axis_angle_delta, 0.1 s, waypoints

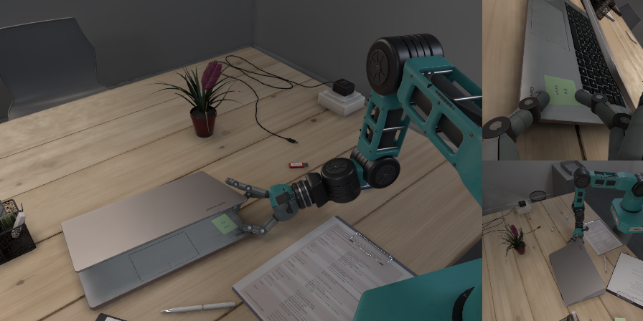R 440 262 41, 14 92 -36, 77 13 63, 24, tips 0 -20 121, 19 81 113, 0 18 123, -19 81 113. Camera -127 442 676, 74 -23 -63, -29 -96 1

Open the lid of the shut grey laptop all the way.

position: -0.1 0.3 0.0; rotation: 0.17 -0.99 0.04 0.9; gripper: 3.1; thumb: 0.0 -0.4 0.1; index: 0.0 0.5 -0.5; middle: 0.0 0.4 0.1; ring: 0.0 0.5 -0.5
